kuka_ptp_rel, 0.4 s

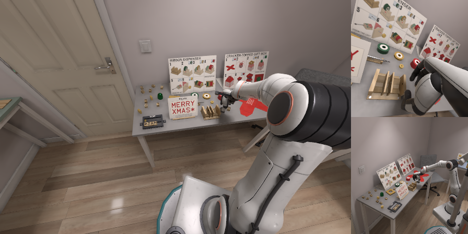R joints -2 19 107 7 20 -17, 696 64 97, -1 4 -100, 100 9 -1, 19, tips 24 38 155, 24 95 156, 9 62 105, -14 57 93, -30 56 84. Torso joints 460. Base. Camera 14 181 722, 60 21 -77, 33 -95 0

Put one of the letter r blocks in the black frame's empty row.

PTP_REL {A1 3.20, A2 11.39, A3 -11.72, A4 -12.67, A5 0.17, A6 14.69}
GRIP(19.1)
